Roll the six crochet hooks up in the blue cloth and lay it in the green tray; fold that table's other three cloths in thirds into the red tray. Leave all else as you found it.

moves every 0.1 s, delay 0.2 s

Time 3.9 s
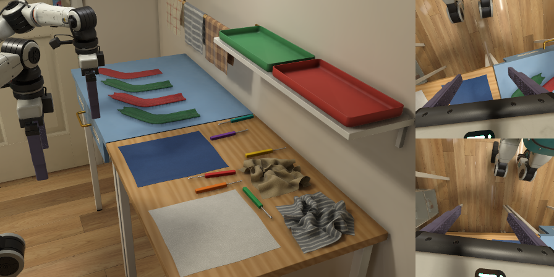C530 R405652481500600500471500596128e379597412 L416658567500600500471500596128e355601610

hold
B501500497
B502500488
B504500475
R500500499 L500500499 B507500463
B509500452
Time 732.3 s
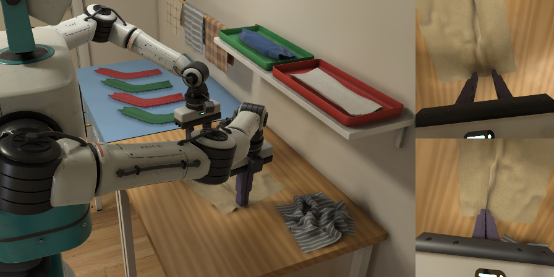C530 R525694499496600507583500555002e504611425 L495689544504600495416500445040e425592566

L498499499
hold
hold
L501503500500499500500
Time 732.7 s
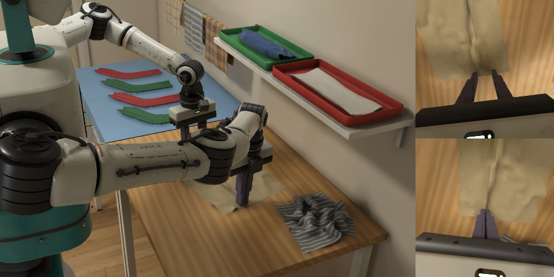C530 R525694499496600507583500555002e504611425 L493688542504600495417500445040e424592566

L501507499500498500500
L501510500499497500500
L501510500
L501509499500498500500
L501508500500498500500
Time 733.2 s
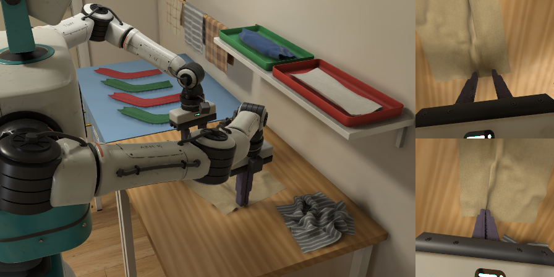C530 R525694499496600507583500555002e504611425 L493691542504600494418500442040e425593566

L501505500500498500500
hold
hold
L500500500
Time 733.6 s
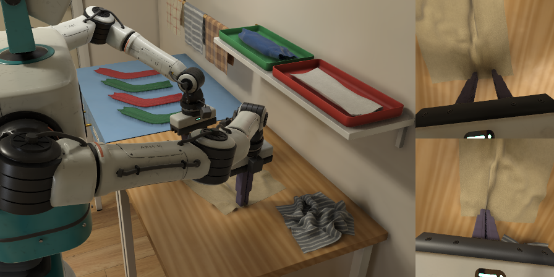C530 R525694499496600507583500555002e504611425 L493694542504600494420500440040e425594566

hold
L500501500
L500503500
hold
L501502500
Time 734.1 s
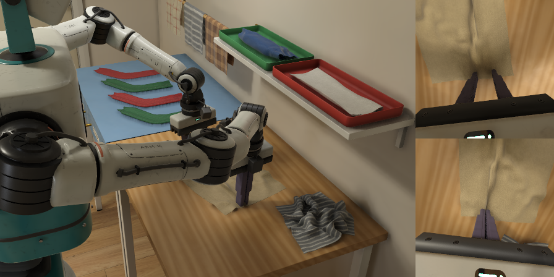C530 R525694499496600507583500555002e504611425 L493694542504600494420500440040e425595566

hold
L500503500500500500496
L499504499
L498504499500500500492
L498503499
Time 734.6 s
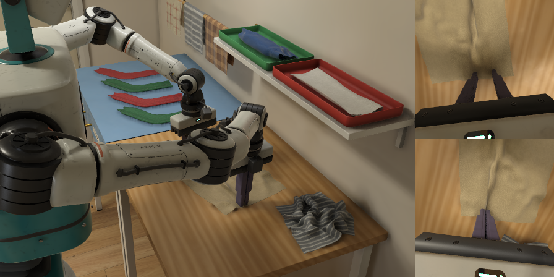C530 R525694499496600507583499555002e504611425 L493694542504600494420500440040e426595566

L498504499500500500496
L497504499
L497504499499500501497
L497504499
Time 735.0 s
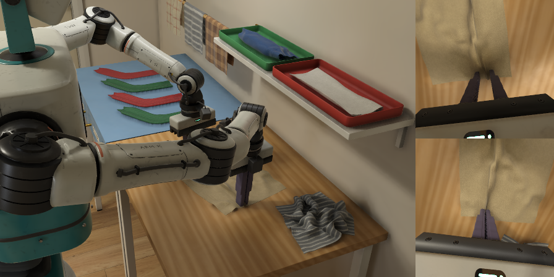C530 R525694499496600507583499555002e504611425 L493694541505600495420500440028e425594566

L497504499500500500495
L497504498
L497504498500500501497
L497504499
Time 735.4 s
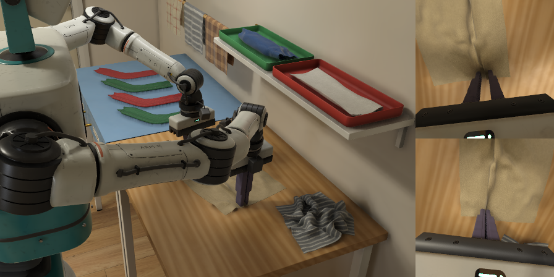C530 R525694499496600507583499555002e504611425 L492694541505600494420500440020e425594566

L497504499500500500496
L496504499
L496504499499500501497
L497504499499500501500
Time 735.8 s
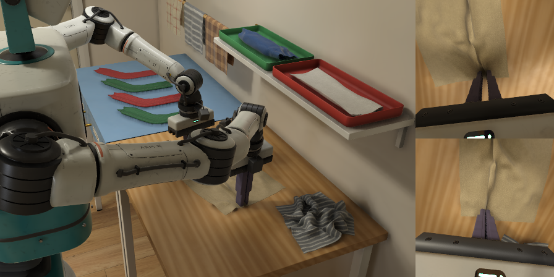C530 R525694499496600507583499555002e504611425 L492694540505600495420501440013e424594566

L497504499500500500497
L496504498
L497504499500500501495
L497504499
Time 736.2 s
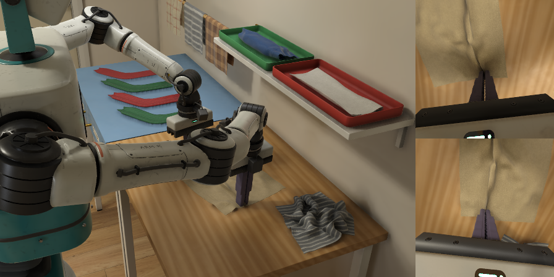C530 R525694499496600507583499555002e504611425 L491694540505600495420500440003e424594566

L497504499
L497504499
hold
hold
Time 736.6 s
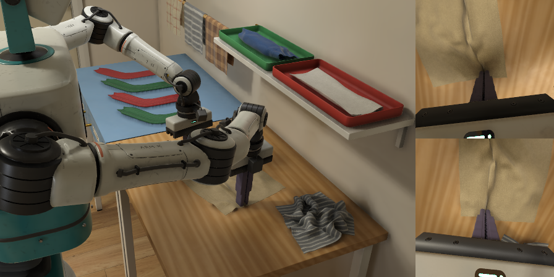C530 R525694499496600507583500555002e504611425 L490694539504600495420500440002e424594566

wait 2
R497496498 L496496499
R495487497499499500500 L495487498
R495477496 L496477498
R494472495 L495471498
